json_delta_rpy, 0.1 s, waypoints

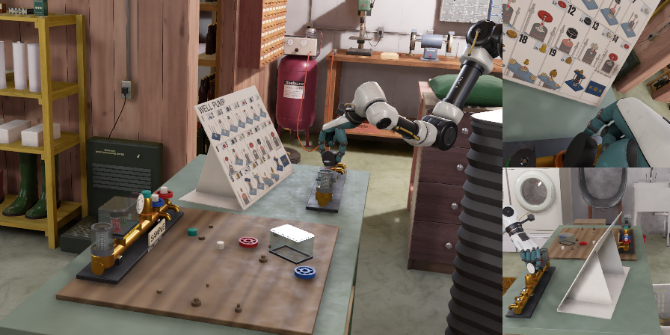R 466 -402 989, -1 -3 -100, 3 -100 3, 25, tips 14 21 124, 16 76 125, 7 45 63, -10 43 56, -22 42 50. Base. Camera 1891 808 1482, -65 -71 -28, -75 66 4

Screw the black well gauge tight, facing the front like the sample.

{"arm": {"position": {"x": -0.4, "y": -0.4, "z": 0.2}, "rotation": {"roll": -0.5, "pitch": 0.1, "yaw": -8.2}, "grip": 0.11, "thumb": {"thumb_x": 8.0, "thumb_y": 40.0, "thumb_z": -16.0}, "index": {"index_x": 5.0, "index_y": -43.7, "index_z": -18.3}, "middle": {"middle_x": 0.0, "middle_y": 0.1, "middle_z": 0.0}, "ring": {"ring_x": -0.1, "ring_y": 0.3, "ring_z": -0.2}, "little": {"little_x": 1.0, "little_y": -1.7, "little_z": 1.6}}, "base": {"forward": 0.5, "left": -0.1, "turn_left": 0.0}}
